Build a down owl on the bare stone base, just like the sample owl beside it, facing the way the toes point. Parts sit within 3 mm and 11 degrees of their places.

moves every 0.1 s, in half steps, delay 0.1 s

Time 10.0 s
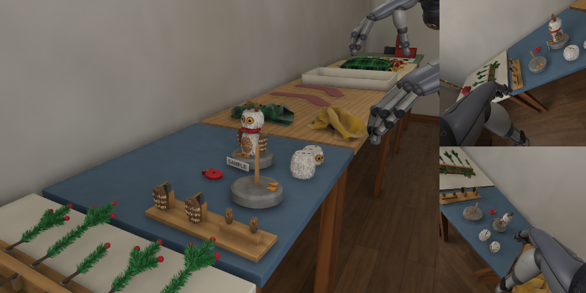C520 R598522474500600500404500530096t515488623i521606624m504606625r487607622l472604602e664501531 L574544379500600500596500470096t515512623i521394624m504394625r487393622l472396602e604527297

hold
B504500499
B514500495
B527500491
B540499486
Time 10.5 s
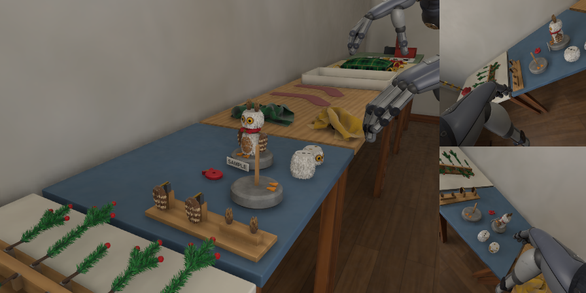C520 R596521476500600500405499530096t515488623i521606624m504606625r487607622l472604602e662501531 L571543381500600500595501470096t515512623i521394624m504394625r487393622l472396602e602527298

B550499483
B557499481
B561499481
B562499479
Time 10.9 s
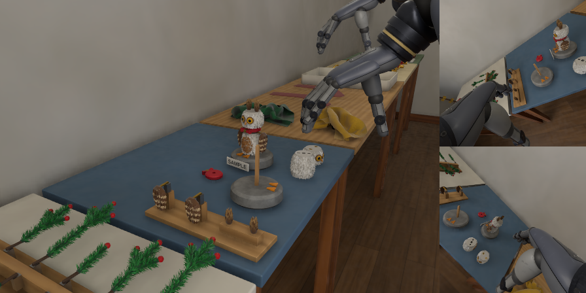C520 R580522487500600500406500535096t515488623i521606624m504606625r487607622l472604602e650501540 L552544393500600500594500465096t515512623i521394624m504394625r487393622l472396602e577527309

B559499480
B553499482
B545499485
B534500489
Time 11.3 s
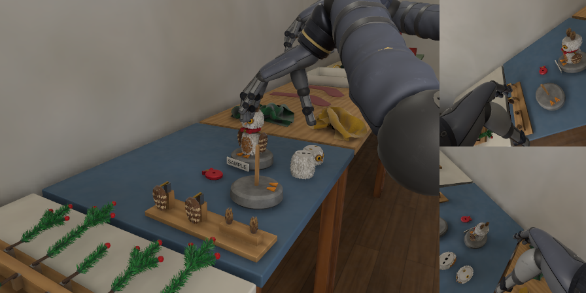C520 R561522502500600500408500540096t515488623i521606624m504606625r487607622l472604602e634501551 L527544410500600500592500460096t515512623i521394624m504394625r487393622l472396602e548527325

B521500494
hold
hold
hold
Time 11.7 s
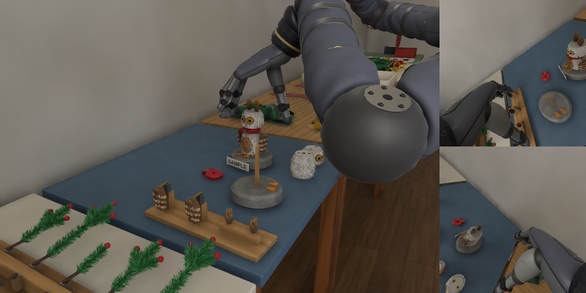C520 R554522509500600500409501542096t515488623i521606624m504606625r487607622l472604602e628501555 L517545418501600500591499458096t515512623i521394624m504394625r487393622l472396602e537527332

hold
hold
hold
hold
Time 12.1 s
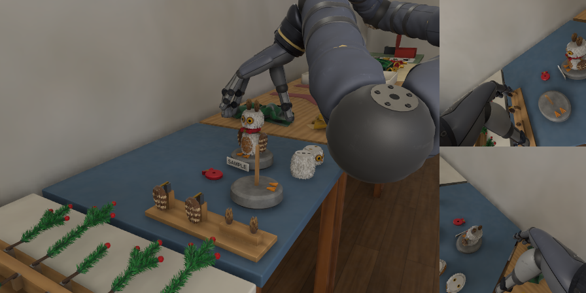C520 R555522508500600500409500542096t515488623i521606624m504606625r487607622l472604602e628501555 L518544417500600500591500458096t515512623i521394624m504394625r487393622l472396602e537527332

hold
hold
Lr500502501
Li501500500m501500500r500525500l501510505
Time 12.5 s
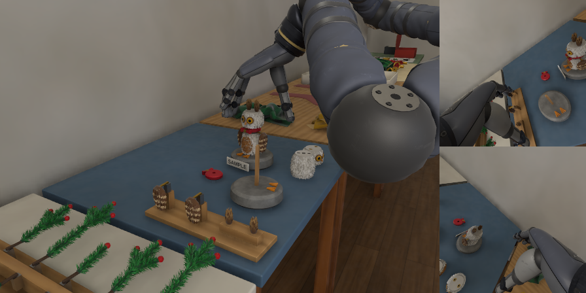C520 R555522508500600500409500542096t515488623i521606624m504606625r487607622l472604602e628501555 L518544417500600500591500458096t515512623i521394624m504394625r487393622l472396602e537527332

Li502500500m502500500r501555484l504540505
Li502500500r502559458l507562483
Lr502537446l506551456
Lr501512463l503523457
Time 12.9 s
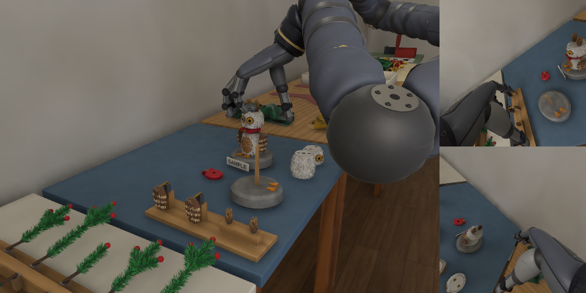C520 R555522508500600500409500542096t515488623i521606624m504606625r487607622l472604602e628501555 L518544417500600500591500458096t515512623i523395624m506394625r489456593l477451597e537527332

Lr501501485l500502474
Lr500499497l500500494
L502500504t500495501i501508501m500505500r500500498l500499496
L511498516500498500500t500488501i501515501m500512500r500500499
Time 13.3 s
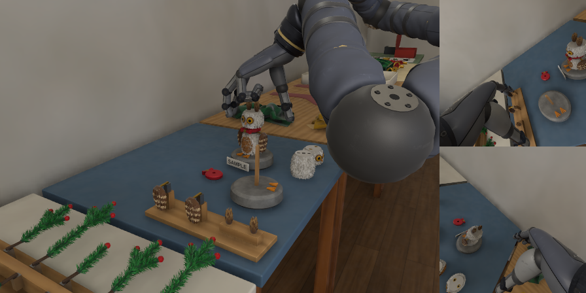C520 R555522508500600500409500542096t515488623i521606624m504606625r487607622l472604602e628501555 L518544417500600500591500458096t515512623i523394624m506394625r490460567l478462562e537527332

L521502529500496500500t500488501i500514500m500512500
L534520549500492500500t500489500i500504500m500511500
L543536564500490500500t500495500i500502500m500505500e467502570
L549544570500490500500i500502500m500501500e465480574
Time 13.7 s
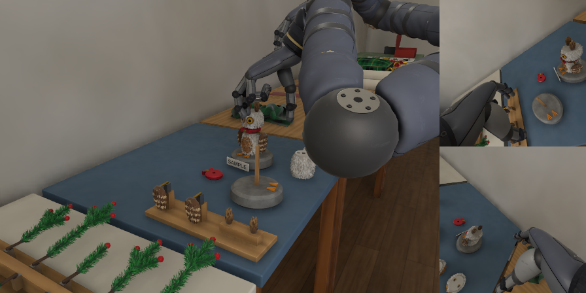C520 R555522508500600500409500542096t515488623i521606624m504606625r487607622l472604602e628501555 L524547425500600500592500462074t515498624i524409625m506408625r490460566l478461560e533529340

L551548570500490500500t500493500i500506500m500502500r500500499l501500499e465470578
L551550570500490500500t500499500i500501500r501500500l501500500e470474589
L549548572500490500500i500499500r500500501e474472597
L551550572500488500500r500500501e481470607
